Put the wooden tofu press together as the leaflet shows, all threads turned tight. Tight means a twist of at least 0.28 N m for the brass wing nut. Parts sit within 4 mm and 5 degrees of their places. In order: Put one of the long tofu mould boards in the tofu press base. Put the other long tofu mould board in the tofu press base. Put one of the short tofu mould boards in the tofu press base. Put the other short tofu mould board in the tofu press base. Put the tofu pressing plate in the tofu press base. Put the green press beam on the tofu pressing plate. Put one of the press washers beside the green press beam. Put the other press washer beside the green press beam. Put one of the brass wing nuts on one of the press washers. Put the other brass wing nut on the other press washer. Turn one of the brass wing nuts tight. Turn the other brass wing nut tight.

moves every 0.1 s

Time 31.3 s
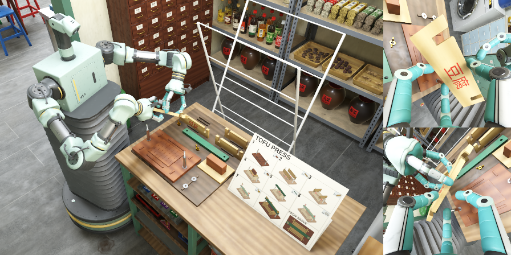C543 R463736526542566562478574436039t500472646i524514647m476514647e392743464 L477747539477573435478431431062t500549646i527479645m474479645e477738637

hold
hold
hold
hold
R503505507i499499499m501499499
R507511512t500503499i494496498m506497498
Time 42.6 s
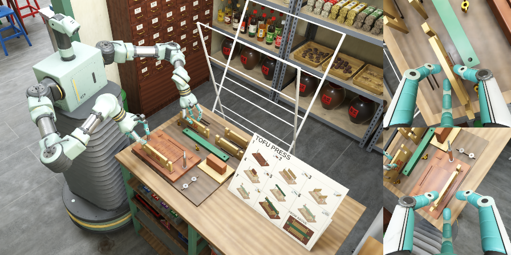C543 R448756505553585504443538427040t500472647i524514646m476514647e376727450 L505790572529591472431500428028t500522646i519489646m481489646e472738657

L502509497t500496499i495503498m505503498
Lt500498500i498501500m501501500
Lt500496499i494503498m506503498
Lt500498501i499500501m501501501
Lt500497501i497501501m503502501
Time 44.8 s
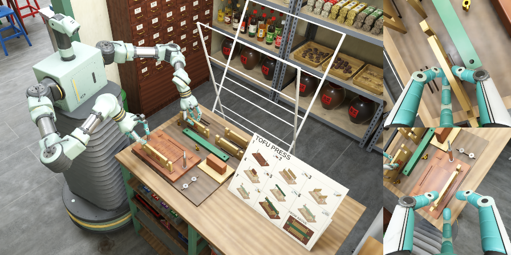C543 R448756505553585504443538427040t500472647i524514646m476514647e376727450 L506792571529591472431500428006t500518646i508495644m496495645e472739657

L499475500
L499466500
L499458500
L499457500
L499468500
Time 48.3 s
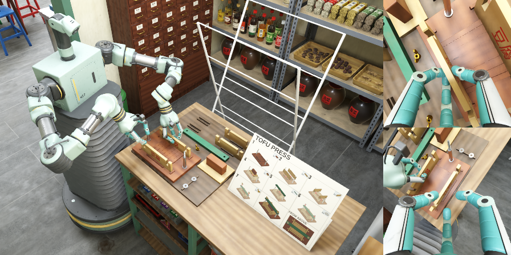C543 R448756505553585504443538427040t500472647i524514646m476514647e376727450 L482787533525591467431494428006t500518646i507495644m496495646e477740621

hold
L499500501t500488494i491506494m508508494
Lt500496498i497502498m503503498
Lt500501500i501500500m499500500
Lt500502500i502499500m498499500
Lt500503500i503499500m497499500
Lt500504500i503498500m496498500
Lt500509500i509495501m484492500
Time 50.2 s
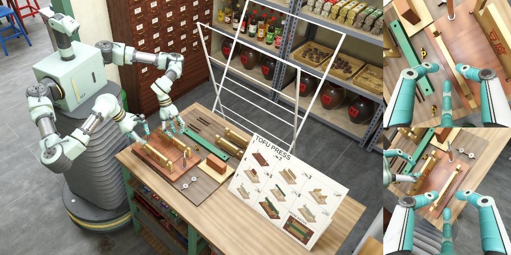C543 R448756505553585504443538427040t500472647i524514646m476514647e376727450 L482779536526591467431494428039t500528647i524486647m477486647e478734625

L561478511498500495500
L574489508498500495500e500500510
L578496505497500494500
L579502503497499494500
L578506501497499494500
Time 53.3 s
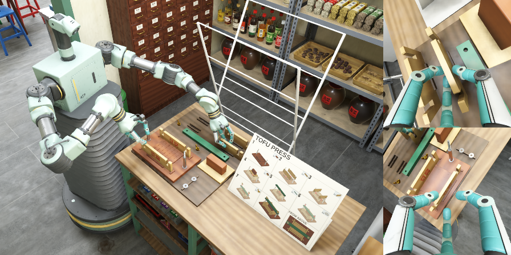C543 R448756505553585504443538427040t500472647i524514646m476514647e376727450 L546793532540583462431500428015t500520647i511493646m489493647e475742608

Li496503500m505503500
Li496503500m505503500
Li496503500m505503499
Li495503500m505503499
Lt500498499i498501499m502502498
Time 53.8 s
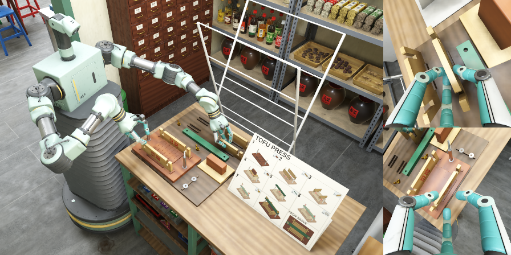C543 R448756505553585504443538427040t500472647i524514646m476514647e376727450 L546793532541583462431501428009t500522647i507496648m493495648e475742608

Lt500492497i493504495m508506495
Lt500487495i486508490m515509490
Lt500485493i483510488m518511487
hold
L498497501t500486493m518511487
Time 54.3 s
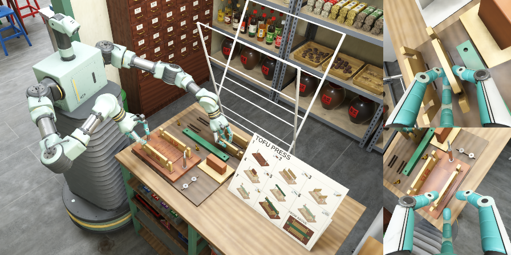C543 R448756505553585504443538427040t500472647i524514646m476514647e376727450 L546793532540583462431500428006t500519646i506496646m495496646e475742608

L498493501
L498487501
L498476501t500486494
L498466501
L498458501
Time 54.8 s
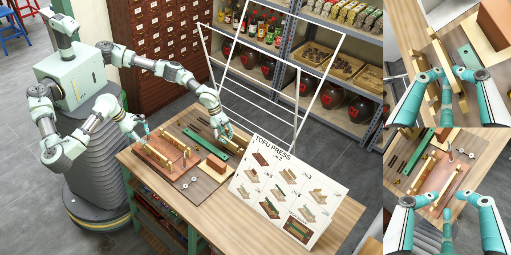C543 R448756505553585504443538427040t500472647i524514646m476514647e376727450 L546785532541583462431501428006t500519646i506496646m495496646e476738609

L498456501
L498468501
hold
L499494501
L499498501
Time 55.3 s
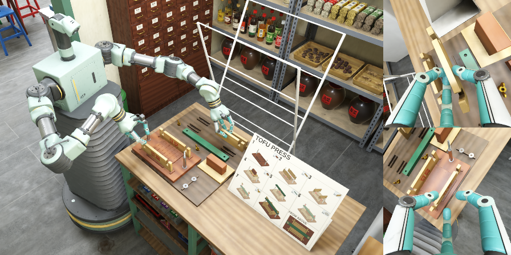C543 R448756505553585504443538427040t500472647i524514646m476514647e376727450 L546776532540583462431500428006t500519646i506496646m495496646e477732610

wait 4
L498499502
hold
hold
L498498502
hold
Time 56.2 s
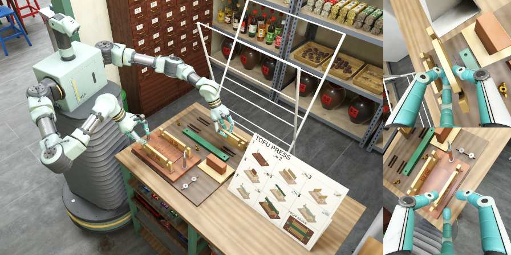C543 R448756505553585504443538427040t500472647i524514646m476514647e376727450 L546776533541583462431500428006t500519646i506496646m495496646e477732610

hold
hold
R508498505509501497500 L497486501495497502500e500501500
R518498509518503494500 L493475503489493506500e502500509
R529497514531504492500 L483467507477487515500e503509528
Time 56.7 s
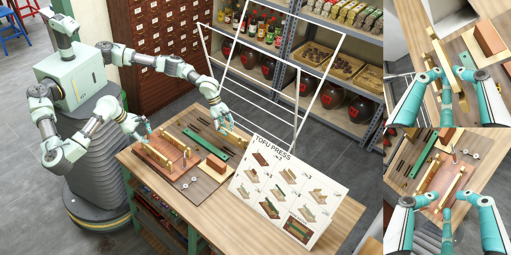C543 R450756506555583510443545431040t500472647i524514646m476514647e376731451 L545773533540582459433496426006t500519646i506496646m495496646e477732612

R535497516540505491500 L470468511468482524500
R539496517548504491500 L458473516462479532500
R540497518551503493500 L450477519461478536500
R540498518553501495500 L444481521462480540500
R540499519553499498500 L441483521463482544500
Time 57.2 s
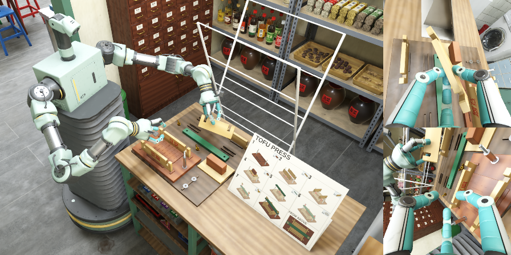C543 R468754516563552558447583483040t500472647i524514646m476514647e375758458 L526761538522565427475431432006t500519646i506496646m495496646e476744634

R539500521552496501500e522558550 L438485521465485547500
R537501525548494502500e529547554 L435486521468488549500
R532502527537493502500e529533549 L433487521471492551500
R525502527525495502500 L434487521474495550500
R515501519513497501500 L441487518478498544500e467546517
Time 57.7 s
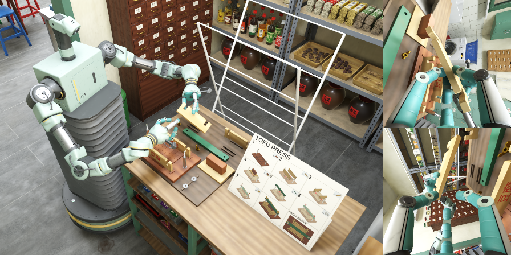C543 R482754527556514582443578526040t500472647i524514646m476514647e385776477 L499755546500535406541414468006t500519646i506496646m495496646e464765651

L451489514484500535500
L468492508490501522500
hold
hold
hold
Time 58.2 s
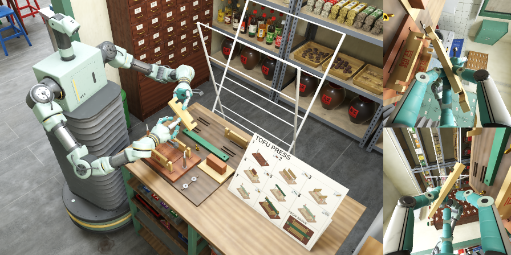C543 R483755528555512583442577528040t500472647i524514646m476514647e386777480 L489753549493522403561424478006t500519646i506496646m495496646e456775654

hold
L498498500
R501499504t500502500i499499500m502499500
R506500511501499500500t500506498i493496498m507496498
R511502518502499499500t500505500i497498500m504498500
R514502521502498499500i497498500
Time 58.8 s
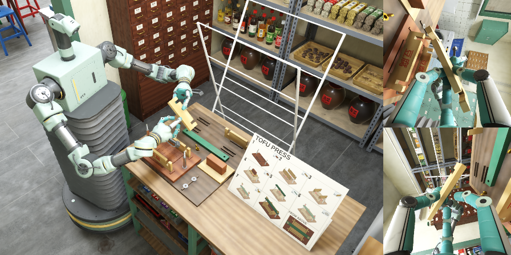C543 R485755531554511583442577528030t500477646i520512645m480511646e388777482 L489752549492522403561424478006t500519646i506496646m495496646e456775654

R513502520t500503501i498499501m502499501
R510501517i497498500
R506501512t500503499m503498499
R502500507t500507497i492495497m509495496
Rt500500501i499499500m501500500
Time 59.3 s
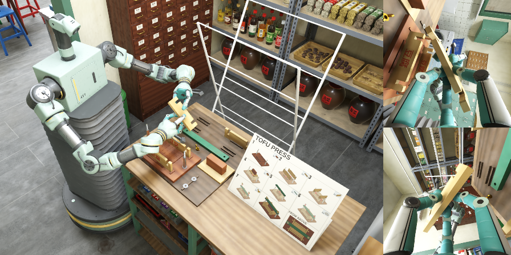C543 R490756538554510584442577528021t500482646i516510646m484509645e392776487 L489752549492522403561424478006t500519646i506496646m495496646e456775654

Rt500498501i501500501m498501501
Ri499499502
Rm498501501
Ri496498500
Ri495497500
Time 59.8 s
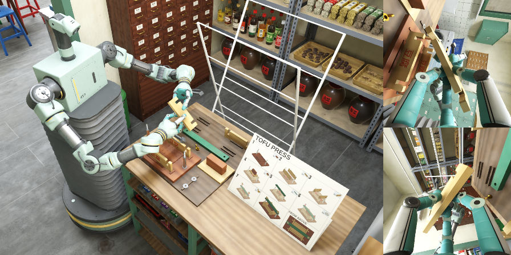C543 R490756538554510584442577528022t500480647i514508647m483510647e393777487 L489752549492522403561424478006t500519646i506496646m495496646e456775654

Ri495497500
Ri495497500
hold
Rt500506498i493496496m507496497
Rt500511495i488493491m513492493
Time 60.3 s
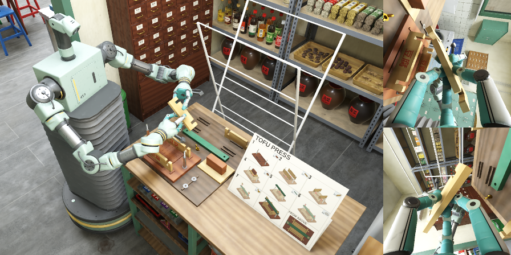C543 R490756538554510584442577528017t500480647i508505647m484509646e392777487 L489752549492522403561424478006t500519646i506496646m495496646e456775654

Rt500515493i484490488m517490490
Rt500513494m512493493
Rt500513494i489490492m508494496
Lt500493497i491505495m509506494
Lt500501500i499500500m501500500
Lt500501500i501499500m499499500
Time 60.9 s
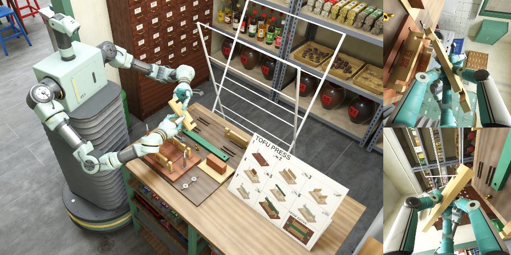C543 R490756538554510584442577528007t500483645i504505644m492506643e392777487 L489752549492522403561424478007t500520647i506496646m494496647e456775654

Lt500502500i502499500m498499500
Ri490489492 Lt500503499i503499499m497499499
Lt500508500i510495500m490495500
Lt500506500i514493500m488494500
Lt500502500i510495500
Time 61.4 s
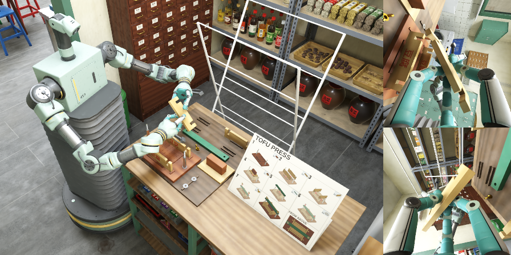C543 R490756538554510584442577528007t500483646i504505644m492505643e392777487 L489752549492522403561424478025t500528647i515491646m486491647e456775654

Lt500497500i505497500
Lt500495500
Rt500513494i491488492m507494495
L499498501
R498498499 L499497506
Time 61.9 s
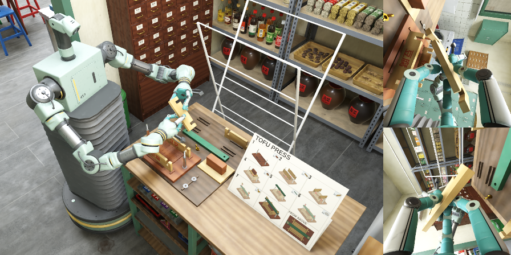C543 R490756538554510584442577528007t500482646i504505644m492505643e392777487 L489752549492522403561424478030t500523646i520488646m480488647e456775654

R497498497 L500496513
R496498495 L500494520
R494497493 L500493525
R493497493 L500493524
hold
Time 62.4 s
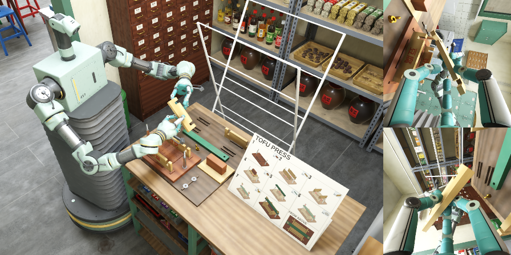C543 R489756536554510584442577528007t500482646i504505644m492505643e391776486 L490751557493522403561424478030t500523646i520488646m480488647e455773660

R497498497501500500500t500514493i491487492m506494496 L499496507
hold
R499499499
hold
hold
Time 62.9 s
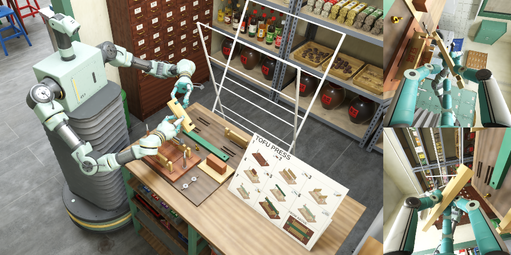C543 R488756535554509584442576528007t500482646i504505644m492505643e391777485 L490750558492522403561424478030t500523646i520488646m480488647e455772662

hold
L498499499
Ri492487492 L498499498
hold
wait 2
Ri492486492m505494496 L506499505507496496500t500505500i504498500m496498500
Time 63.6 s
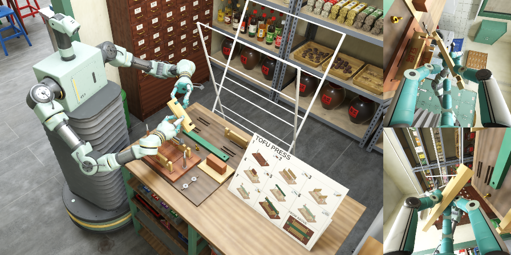C543 R488756535554509584442576528007t500482646i504505644m492505643e391777485 L490750558492522403561424478030t500523646i520488646m480488647e455773662

R497498500499500501500 L514499511516492491500m495498500
R489499499496502509500 L522499518527486485500i504498500m496498500
R479500499492503519500 L527499522535483481500e525443514
R467500499487506531500e493475468 L530499524540482479500e527438505
R459499499484510540500e498461463 L531499524541483480500e528440494
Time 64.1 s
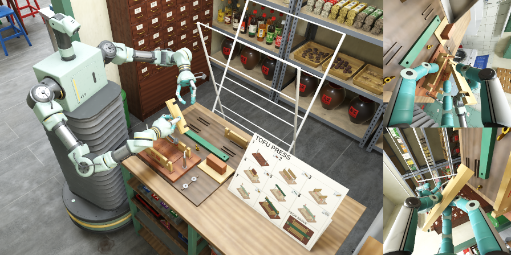C543 R481757535552530580427564524007t500482646i504505644m491505643e389773479 L501752566519559422551426456040t500528646i524486646m476486647e462755667

R456499499480515545500i493486492m504494497e506448465 L529499522536485483500
R456500499478519547500 L524499519529488487500
R457501500476523546500 L515498513518493492500
R459502500475527544500 L507498507
R461505501473530541500
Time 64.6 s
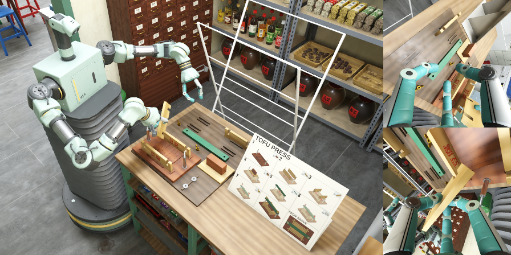C543 R464759534535581547409518536007t500482646i504505644m491505643e394749468 L509753573537577448548436440040t500528646i524486646m476486647e469739664

R464508501471531537500
R470514501472530532500
R477519501474527526500
R486523500481520517500
R492523500488511510500
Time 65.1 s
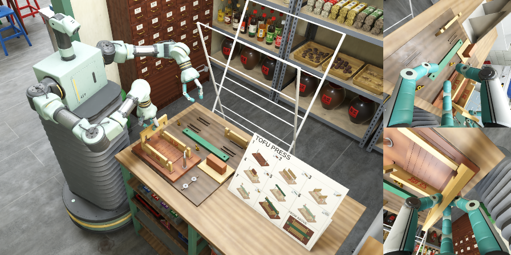C543 R453766534510599506423503564007t500482646i504505644m491505643e407727476 L510753573537577448547436440040t500528646i524486646m476486647e469739664

R496516499495505504500
R498508500i494486493m503495498
hold
hold
hold
R498500500501499499500
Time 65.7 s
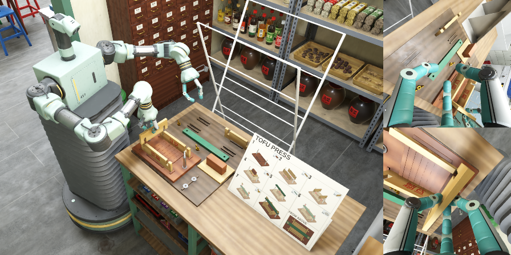C543 R453771533506600502426504567007t500482646i504505644m491505643e408728478 L509753573537577448547436440040t500528646i524486646m476486647e469739664

R497503500
R497509500502499499500
R498514500
R498519500
R498520499
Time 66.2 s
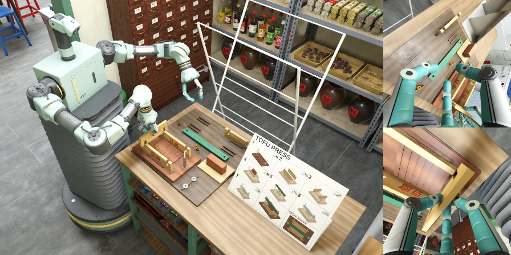C543 R452776534507600504426503567007t500482646i504504644m491505643e407732477 L509753573537577448547436440040t500528646i524486646m476486647e469739664

R499517499e498516501
R499512499e499514502
R498512500t501515492
R498514500
R498517500
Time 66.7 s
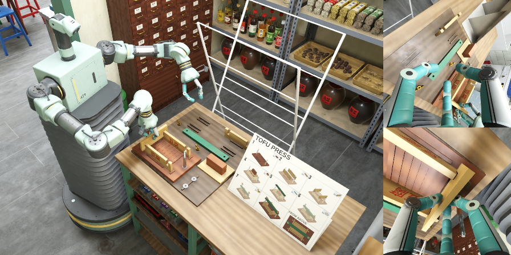C543 R452783533507600504426503567007t500482646i504505644m491505643e406738477 L509753573537577448547436440040t500528646i524486646m476486647e469739664

R499517500e498508500
R499514500e499504500
R499511500e499500499
hold
hold
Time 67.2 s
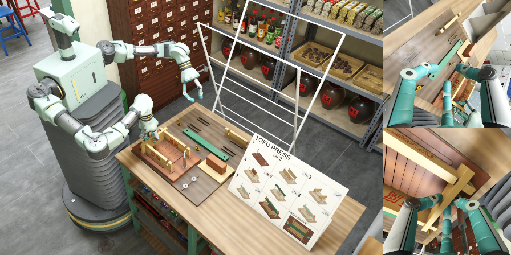C543 R453788534507600503426503567007t500482646i504504644m491505643e405739477 L509753573537577448547436440040t500528646i524486646m476486647e469739664

Rm502494498
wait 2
Rt500508497i496494497m501497499
Rt500500501i499500500m501500500
Rt500498500i501501500m499501500
Rt500497499i503501500m497501500
Rt500497499i504501500m496502500
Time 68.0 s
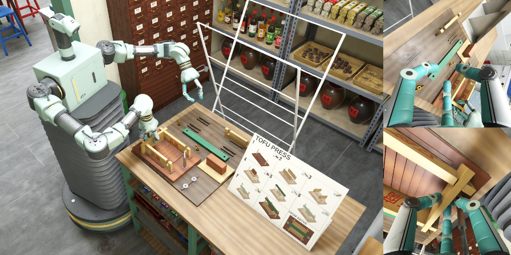C543 R453788534507600503426503567011t500479646i505506645m490506643e405740477 L509753573537577448547436440040t500528646i524486646m476486647e469739664

Rt500495500i510504501m494503501
Ri513506502m493504502
Rt500499501
Rt500502501i507503501m496503502 L505502496503503497500
Rm497502501 L516509490508510491500
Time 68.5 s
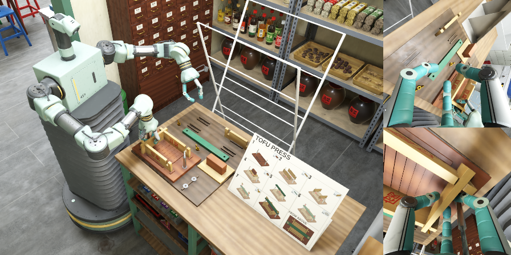C543 R452788534507600503426503567029t500476647i518512646m482510645e405740477 L510753573537577448547436439040t500528646i524486646m476486647e469739664

R498492499t500501500 L530517481515519484500
R497479498m499501501 L541524474521528478500
R496464495500501497500t500495500i505502500m495503501 L548527470527534473500
R494453491500501493500 L550528469530538471500
R492449480500501486500 L550528470532540471500
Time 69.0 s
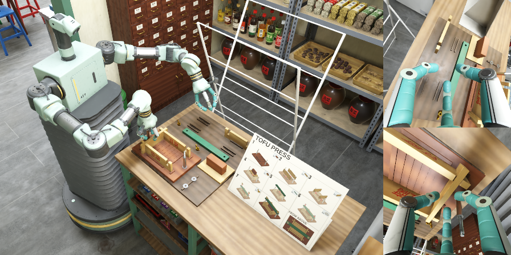C543 R452779532510599503426505567037t500473647i522513646m477513647e405734475 L527763564542580456501452412040t500528646i524486646m476486647e474737651

R489450465500502479500 L549528470533541472500
R488455450501503474500 L547529471534540474500
R488461442501503473500 L545531472534539476500
R489467444501502475500 L539531476529534480500
R491473454501502480500e450509469 L531531481522525486500
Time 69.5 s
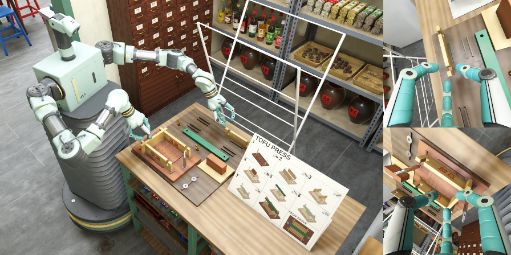C543 R449761513542591504434528570040t500472647i524514646m476514647e386729457 L547776552549582469441504419040t500528646i524486646m476486647e478733629

R493480468500501487500e465509480 L521524488513515492500
Re482506490 L511515495506507496500
hold
R500497500 L500500501
hold
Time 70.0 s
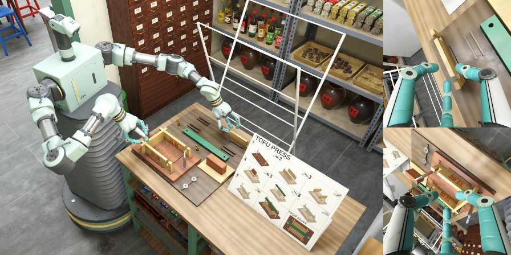C543 R448756505552585504438535570040t500472647i524514646m476514647e377731451 L553783549550582472432518429040t500528646i524486646m476486647e478735621

hold
hold
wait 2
R499500501
hold
hold
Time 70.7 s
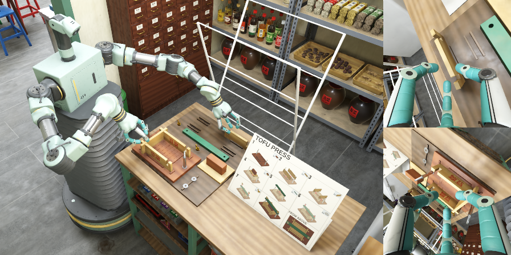C543 R448756505552585504438535571040t500472647i524514646m476514647e377731451 L553783549550582472432518429040t500528646i524486646m476486647e478735621

L503507498t500499500i499501500m502501499
L508515495t500495498i494503498m507504497
L511521493t500495500i496502500m504502500
L512520492
L510516493t500498501i498501501m502501501
